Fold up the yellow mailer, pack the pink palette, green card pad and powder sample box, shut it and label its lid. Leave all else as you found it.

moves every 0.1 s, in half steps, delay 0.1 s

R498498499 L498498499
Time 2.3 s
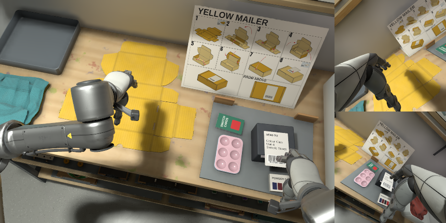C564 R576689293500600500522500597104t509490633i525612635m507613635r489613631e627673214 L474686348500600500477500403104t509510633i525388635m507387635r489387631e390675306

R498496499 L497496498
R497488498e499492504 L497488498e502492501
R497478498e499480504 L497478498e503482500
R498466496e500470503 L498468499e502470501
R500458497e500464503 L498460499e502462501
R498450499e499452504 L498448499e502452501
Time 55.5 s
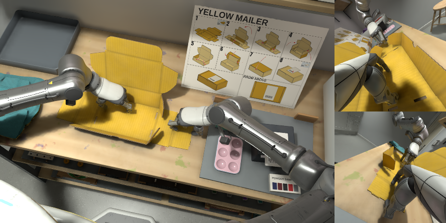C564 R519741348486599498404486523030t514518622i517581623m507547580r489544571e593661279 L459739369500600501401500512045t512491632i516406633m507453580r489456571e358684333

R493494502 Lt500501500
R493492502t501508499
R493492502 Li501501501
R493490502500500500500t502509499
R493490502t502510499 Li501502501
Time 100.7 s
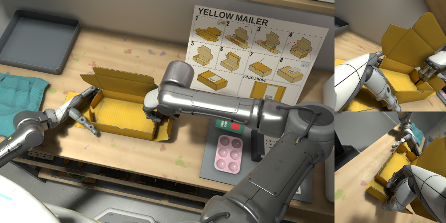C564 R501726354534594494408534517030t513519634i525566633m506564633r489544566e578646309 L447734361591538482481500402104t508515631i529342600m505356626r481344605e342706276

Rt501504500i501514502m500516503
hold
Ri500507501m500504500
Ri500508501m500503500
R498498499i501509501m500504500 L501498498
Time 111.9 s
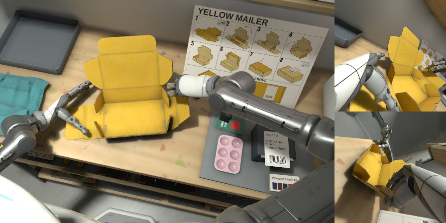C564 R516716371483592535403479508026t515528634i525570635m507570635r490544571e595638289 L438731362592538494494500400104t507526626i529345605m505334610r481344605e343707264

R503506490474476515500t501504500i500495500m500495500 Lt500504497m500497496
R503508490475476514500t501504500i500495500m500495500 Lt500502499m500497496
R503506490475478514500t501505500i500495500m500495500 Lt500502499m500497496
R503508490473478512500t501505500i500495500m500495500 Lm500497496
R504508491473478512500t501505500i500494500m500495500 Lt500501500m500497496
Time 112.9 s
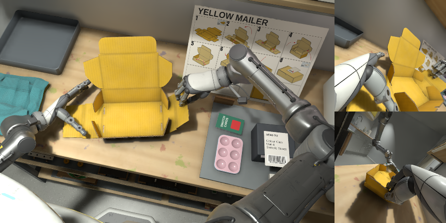C564 R517719366461592496409460491001t517539635i526557636m507556636r490544571e586651298 L438731362593538495494500400104t507527626i529345605m505331607r481344605e343707264

Rt502522490i497488494m499491494
Rt502521491i497488495r500500497
R497500490500504500500t502520492r500500497
R494498481500512500500t502520492r500500497
R492498471500516500500t502520492r500500497e524488468
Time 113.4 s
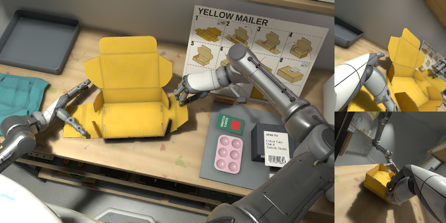C564 R517719365461592496408460493000t517541634i525556635m506555634r490544567e587650296 L438731363593537495494500400104t507527626i529345605m505331607r481344605e343707264

R490498470501516498500t502520492r500500497e523486470
R490500470500516500500t501520492r500501497e522488467
R490500473502518501500t501520492r500501497
R490498473502518501500t501520492
R489498472500516500500t501520492r499501498
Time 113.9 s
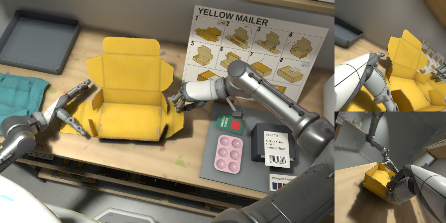C564 R515719359461592503408461507000t517541634i525555635m506555634r490545562e594647287 L438731362593537495494500400104t507528625i529345605m505331607r481344605e343707264

R489498472500516500500t501520492
R489498472500516500500t501520492r500502499
R493498480502512501500t501520492
R496498489502506501500t501521492m500491496
Rt501520492
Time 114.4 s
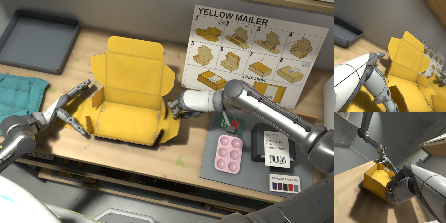C564 R512719353461592508410461518000t517541634i525555635m506556634r489547560e597644282 L438731362593537495494500400104t507528625i529345605m505331607r481344605e343707265

Rt501520492
Rt501520492 L498498499
Rt501521492 L487478500
Rt501521492 L469450504
Rt501521492 L466440505504508505500
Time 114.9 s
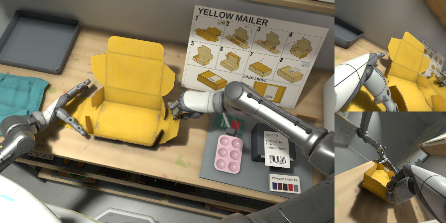C564 R512719353461592508410460518000t517541634i525555635m508555635r489547560e597644282 L436728363593537495494500400104t507528625i529345605m505331607r481344605e341705265

Rt501521492 L479448504509520512500
Rt501521492 L495460504516532519500
Rt501521492 L505470504521542526500
Rt501521492m498491495 L512476501522548527500
Rt501521492 L513476500523548530500e462416617
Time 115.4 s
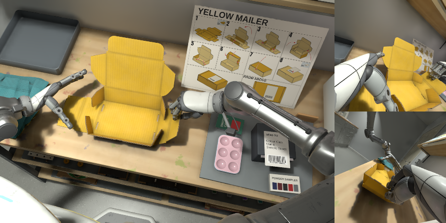C564 R512719353461592508410460518000t517541634i525555635m508555635r489547560e597644282 L433718363584550481474508404104t506529625i529345605m505331607r481344605e327693280

Rt501521492 L514476498523548530500e482428607
Rt501521492 L518476496523548530500e498438599
Rt501521492 L518476496523550530500e509446594
Rt501521491 L518476496523550530500
Rt501521491 L518476496523548530500
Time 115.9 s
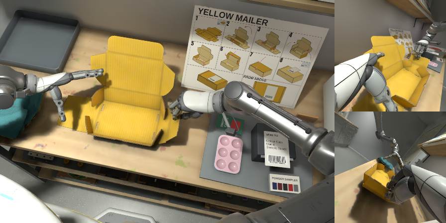C564 R512719353461592508410460518000t517541634i525555635m507556635r489547560e597644282 L436713362551577462430513430104t506529625i529345605m505331607r481344605e324673311

Rt501521492 L518476496524548531500
Rt501520492 L520478493523548530500
Rt501520492 L519478492524548528500
Rt501521492 L512484494517534520500
Rt501521492i497490496 L505490496507516510500
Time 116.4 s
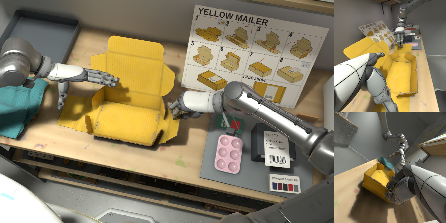C564 R512719353461592508410460518000t517541634i525555635m507556635r489547560e597644282 L439709361513593467406502467104t506529625i529345605m505331607r481344605e332664329

Rt501521492
Rt501520491
Rt501520491
Rt501520491 Lt500502499i500503503m500500499
Rt500520492i498489496 L501500498t500497502i499514514m500509510r501514512
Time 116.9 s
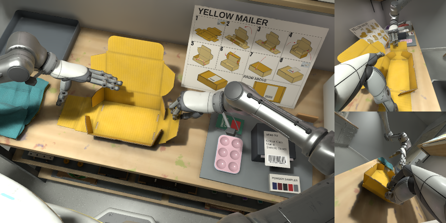C564 R512719353461592508410460518000t517541633i525555635m507555635r489547560e597644282 L439708361510594467405500470104t506529625i529345605m505331607r481344605e333664330

Rt500520492 Lt501489505i498526522m501526521r503563525
Rt500521492 Lt502485506i497534523m502541522r507602497
Rt500521492i498490496 Lt502486505i498524514m502540515r507589452
Rt500521492 Li499516508r502544444
Rt500521492 Lm500512501r501508469
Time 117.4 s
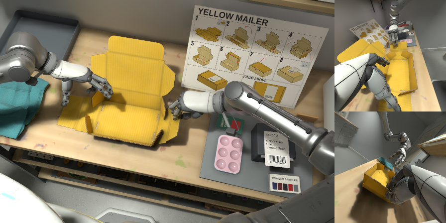C564 R512719353461592508410460518000t517541634i526555636m507555635r489547560e597644282 L439709361510594467405500470104t508514631i526380632m507375634r488449603e333664330

Rt500521492 Lr501500492
Rt500521492i497491496 Lt500498501i500502501m500504500
Rt501521492 L515504496510514500500t501494501i500503500m500505500r500500499
Rt501521492 L539510492524532501500t501491501i500506500m500508500
Rt501521492 L553514490532544501500t502490500i500508500m500510500
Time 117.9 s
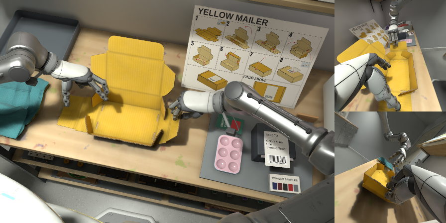C564 R512719353461592508410460519000t517541634i526555635m507555635r489547560e597644282 L441709361508595471403501477098t509505634i525392636m507390635r489457572e336665332

Rt501521492i497490496 L557516488533546502500t502490500i500509500m500510500
Rt501521492 L551520488533544502500t502490500i500510500m500510500
Rt501521492 L543524490532542501500t501496500i500509500m500505500
Rt501521492 L532530491523530500500t501497500i500504500m500505500
Rt501521492 L519536494i500499500m500501500
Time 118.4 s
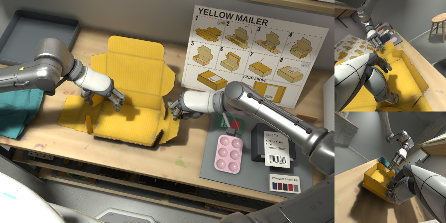C564 R512719353461592508410460518000t517541634i526555636m507555635r489547560e597644282 L454715360500600498401500516071t512492634i525406636m507404635r489457572e348669339

Rt501521492 L511542496t500489500i500504500m500506500r500500498
Rt501521491 L505548496t500499500i500502500m500502500r501500500
Rt501521491 L504548498t500502500r500500501
Rt501521492 L504548498r500500501
Rt501521492 L504548495
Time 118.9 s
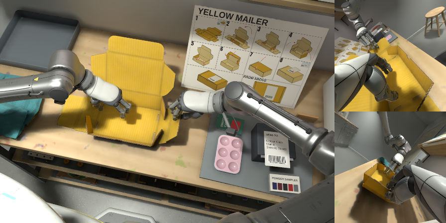C564 R512719353461592508410460518000t517541634i526555636m507555635r489547560e597644282 L457726360500600500402500519064t512488634i525408636m507408635r490457571e351674337

Rt501521492 L502548497
Rt501521492 L502542497
Rt501521492 L501534498
Rt501521492 L498526499
Rt501521492 L498524499
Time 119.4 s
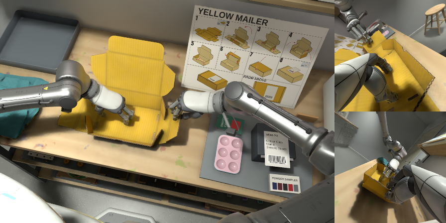C564 R512719353461592508410460518000t517541634i526555636m507555635r489547560e597644282 L458738360500600500402500519066t512490634i525408636m507408635r489457572e353680334

Rt501521491 L497524498
Rt501521491
R500500500t501521491 Lt500499500i500498500
Rt501521492m498492496
Rt501521492 Lt500498500m500498501
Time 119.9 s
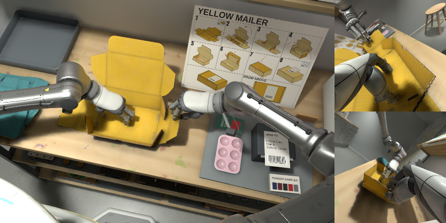C564 R512719353461592508410460518000t517541634i526555636m507555635r489547560e597645282 L459739360501600501402501519066t512492634i525409635m507409635r489457572e354680334

Rt501522491i497489495m499491495 Li500497500
Rt503534483i495483492m500485492r500499501e498512496
Rt504540477i494480489m499482489e498534483 Lt500497501
Rt504541477i494478489e496554472 Li500497501m500498502
Rt504540477i496477489m500482489r500500499e491566468
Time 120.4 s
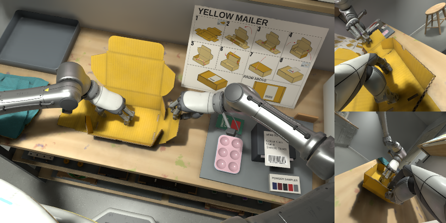C564 R512719353461592508410460518000t517542634i524555635m506555635r489546561e597651278 L459739360501600501402500519066t512491634i526409635m507409635r489457572e354680334

Rt504540477i495478489e487568468 Lm500497502
Rt503538479i494480490e481570468 Li500496500
Rt501520493i497490496m499491496e484554475
Rt500501500i500501500m499500500r500500501 Lm499497501
Rt500499500m500501500
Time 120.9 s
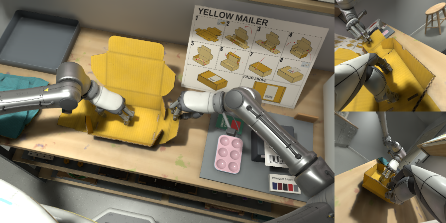C564 R512719353461592508410460518000t517541634i525555636m507555635r489546560e593664272 L458738360501600501402501519066t512491634i526409636m507408635r489457572e354680334

Ri500501500 Lt500497500
Rt500500499m500501499 Li500496500
Rt500500499i500502499m500502499 Lm499496501
Rt500497499i500506499m500506500r500499501
Rt499492500i500513500m500510501r500498505 Li501496500
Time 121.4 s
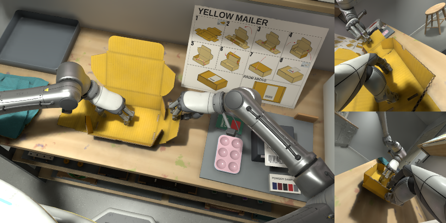C564 R512719353461592508410460518003t517538634i525557635m507558634r489546561e593665272 L458738360501600501402501519066t512491634i525408635m507408635r489457572e354680334

Rt498490500i500513500m500511500r500499506
Rt498490500i500512500m500511500r500499506 Li501495500
Rt498490500i500510500m500511500r500499505
Rt498490500i500510500m500511500r500499504
Rm500508500
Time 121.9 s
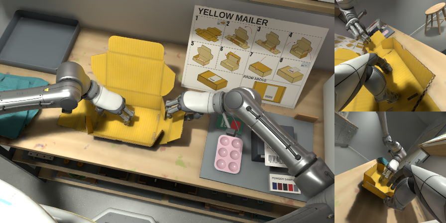C564 R512719353461592508410460518040t514522634i525578635m507577635r489543570e593664272 L458738360501600501402501519066t512490634i526408635m507408635r489457572e354680334

Rt499497500
Rt500500501
Rt500501500
hold
R500498500t500501500
R506482499
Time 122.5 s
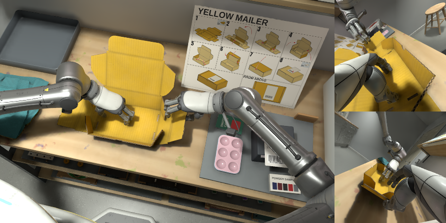C564 R512719353461592508410460518046t514520634i525581635m507582635r489543571e593664272 L458738360501600501402501519066t512490634i526408635m507408635r489457572e354680334

R517458498 Lm499496502
R521442498498504499500
R516442505498508499500
R505452516496522495500
R492464527493540490500
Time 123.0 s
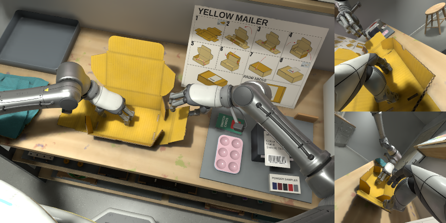C564 R516706354464593510411463526045t514520634i525581635m507582635r489543571e598656270 L458738360501600501402501519067t512491634i526407635m507408635r489457572e354680334

R484466535491552488500
R477466538493556490500 Li500497500
R473468540496554489500 Li500498500
R472470541496554489500
R475474546496556489500 Li500499500
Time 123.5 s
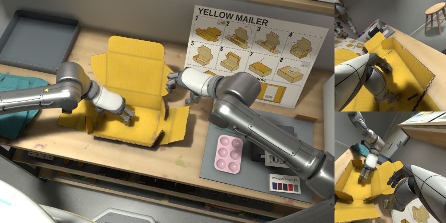C564 R512699363479597515427474563045t514520634i525581635m507582635r489543571e598652272 L458738360501600501402501519067t512491634i526406635m507408635r489457572e354680334

R480480550494558491500 Lt501496500
R484486555495560494500 Lm500495502
R486492559494560495500 Li499500500
R488498563495558496500
R488502566495558496500
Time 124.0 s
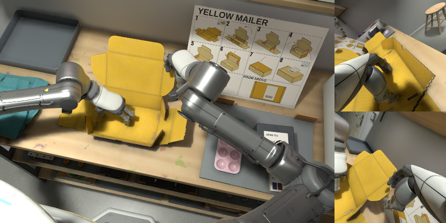C564 R509695376493598516467483593045t514520634i525581635m507582635r489543571e585670284 L458739360501600501402501519067t512491634i526406635m507408635r489457572e354680334

R489510554495550496500 Li500501500
R491522536496536495500 Lm499494502
R494536515498520496500 Lt501496501i500502500
R497544500
R495544486
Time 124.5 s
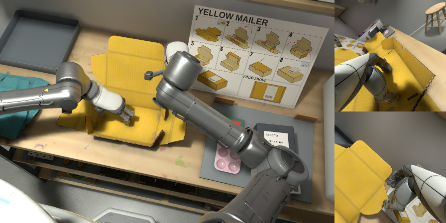C564 R507700386499599514498486599045t514520634i525581635m507582635r489543571e571678296 L458739360501600501402501519067t512490634i526406635m507408635r489457572e354680334

R495540476 Li499503500
R493524480
R497512490
hold
Ri500500501
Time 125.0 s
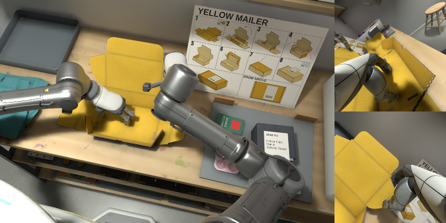C564 R506707382500599514498486599046t514520634i525582635m507582635r489543571e570683292 L458738360501600501402500519067t512490634i525407635m507408635r489457572e354680334

Li500503501
hold
Ri500499500
R499502502i501498500 Lm499493502
Lt501496500
Li500501500m500500501r500500499
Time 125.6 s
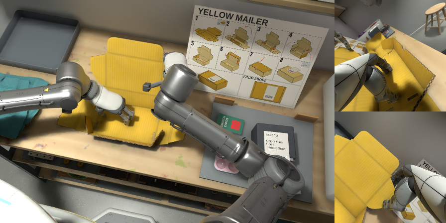C564 R506707383500599514498486599046t514520634i526581636m507582635r489543571e569683292 L458738360501600501402501519066t512490634i525408636m507408636r489457572e354680334

Ri500499499 Lt500491500i500503500m500504500r500500497
Lt501487499i500505499m500506499r500500497
R500500497500498500500t500502500i500498500m500499501 Lt501489499i500504499m500504499r500500497
R499496484493488502500t501505500i500500501m500496500 Lt501490500i500503500r500500497
R497492470488476503500t500501500m500495500 Lt500492500m500500501r500500497
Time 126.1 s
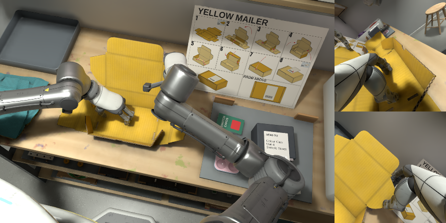C564 R506707381499599512495488599043t514522634i526581636m507580635r489543571e571682291 L458739360500600501402500518065t512491634i526407635m507412634r489457567e354680334

R496490465485470504500t500499500m500495500 Lt500494501m500499501r500500497
R495494466486468505500t501509498i500493498m500496499 Lt500496500i500503500r500499498
R494496471489466504500t502528492i499485496m499490496r500500497 Lt500496500i500502500m500497500r500499500
R496496475494464505500t504541485i498479494m499484493 Lt500497500r500499502
R499498484495462506500t503530488i499485496m499488495r500500497
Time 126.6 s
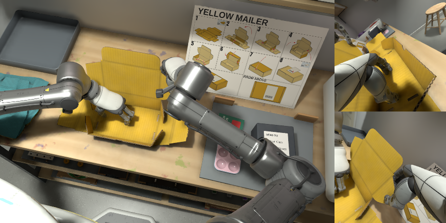C564 R505705373494600502470496595015t517539630i525571633m506570632r489543569e578676289 L459739360500600501402500518065t512491634i526408635m507412634r489456565e354680334

R502500497496462505500t499511497i499488498m500493499r500500497 Li500501501m500497501r500500502
R504500505499464504500t496496503i500491499m500500502r500500497 Lr500501502
R504502508501464506500t495492505i500493500m501502503r500500497 Lr500501502
R506504509501464506500t495489504i500495499m500504503r500501497 Lt500498500
R506504509499462504500t496493503i500495499m500502502r500501497 Lr500500501
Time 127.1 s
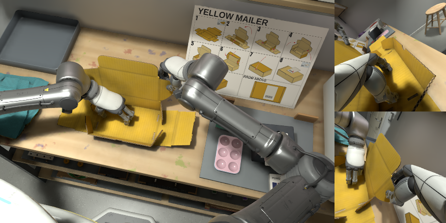C564 R505705373489599498438495578007t517542632i525567635m506564633r489544564e584666289 L458739360501600500402501518066t512491634i526407635m507410635r489456568e354680334

R504502511499464504500t497497502i500496500m500501502 Lr500500501
R504502511501464506500t497499501i500498500m500501501r500501499
R504504511501464506500t498499500r500501501
R502504511501462506500t498498500i500498500m500502501r500500502
R502504511499462504500t498498500r500499503
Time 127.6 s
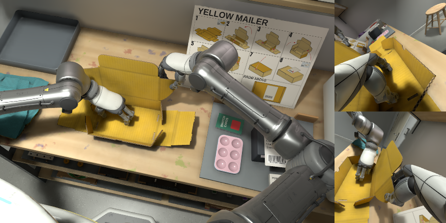C564 R505705375486599494416491553014t516537633i525568635m506566635r489545563e584659295 L458739360501600500402501518066t512491633i526407635m507411635r489456569e354680334

R502504511499464504500t499498500i500498499r500499503
R500502510499464504500t499499500i500498499r500499503 Lr500500501
R498502509502466504500r500500503
R498500506500478503500t499499501
Rr500500502e493494512
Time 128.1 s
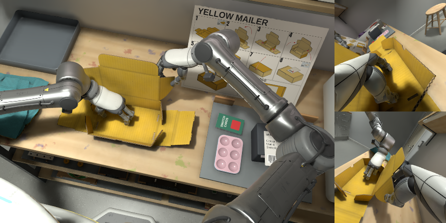C564 R504706378484598491405487528017t516535634i525570636m506567635r489544567e580658301 L458739360501600500402501518066t512491633i526407635m507411635r489456570e354680334

Rm500501500
hold
R501500498501504498500i500498500
R502500494498524496500i500499500m500499500
R504500488498544493500i500501500
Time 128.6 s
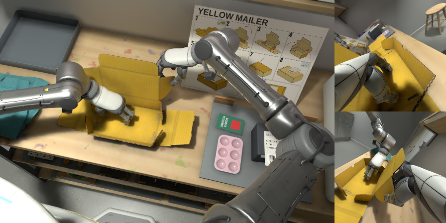C564 R505706377485598490407489534018t516535634i525570636m506567635r489544569e581657301 L458739360501600500402501518066t512491633i526407635m507411635r489456570e354680334

R502498484498554493500t500499500m500501500
R501494486500556493500t500498500i500501500
R500492487500556493500i500502500m500502500
R497484490499550494500t499496500i500504500m500504500
R502466494501538496500t499493500i500508500m500507500
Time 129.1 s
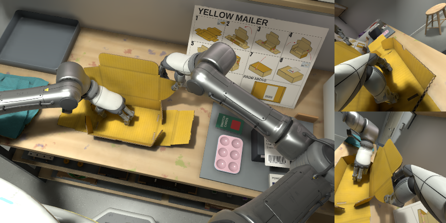C564 R505704374488599495429495571022t516533635i525572636m506569635r489544569e586658293 L459739360501600500402501518066t512491633i526408635m507411635r489456570e354680334

R505448496501524496500t499491500i500508500m500509500r500500501
R513440492503510500500i500505500r500500502
R522446481507496500500
R545474454518478503500
R561506428525462506500i500499500
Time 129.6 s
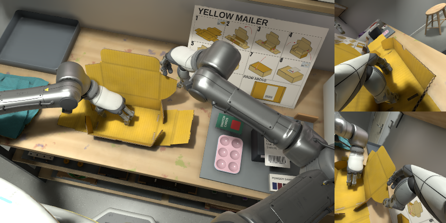C564 R509692371489599501438492578040t514523634i525581636m506578635r489544571e590655289 L458739360501600500402501518066t512491633i526407635m507410635r489456570e354680334

R570532420524454508500i500498500
R570546423519450512500
R566562432512448511500
R559572442508450513500
R543578452505454514500
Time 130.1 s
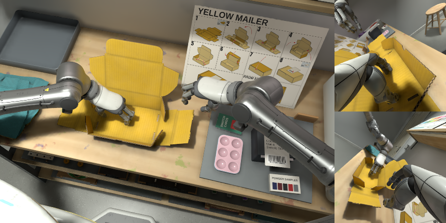C564 R528704351476596511412473539040t514523634i525579636m506578635r489544571e603645263 L459739360501600500402501518066t512491633i526408635m507410635r489456570e354680334

R529584464504460515500
R510588480502470514500
R498584493502480511500
R493554500500490507500
hold
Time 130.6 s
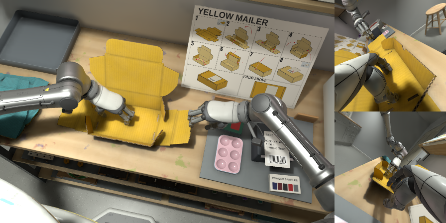C564 R530723346463593508409462517040t514523634i525579636m506578635r489544571e598659262 L459739360501600500402501518066t512492633i526408635m507410635r489456570e354680334

hold
R500500500
R494504501t501503500i500497500m500498500
R471516506t501506500i500494500m500495500
R447526508
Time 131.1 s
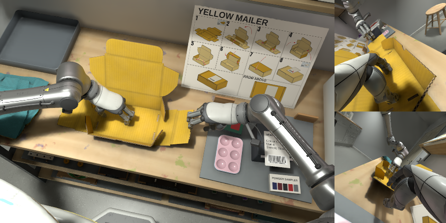C564 R528725346463593507409462517034t514526634i525576636m506576635r489544571e596663264 L459739360501600500402501518066t512492633i526408635m507410635r489456570e354680334

R433520510500500497500t500506499i500496499m500498499
R433504510t501514497i499493498m500494498r500500498
R443478510500502497500t500499500i501500500m500499500r500500501
R451460508i500502501e502482524
R454454508501500498500t499493501
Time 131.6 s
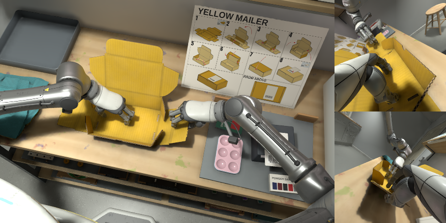C564 R513724349465593506408464518025t515531634i526571635m506572635r489544571e594665270 L459739360501600500402501518066t512491633i526408635m507410635r489456570e354680334

R451454508i500501500
R444460511
R442468511
R437476510
R433482512502496501500
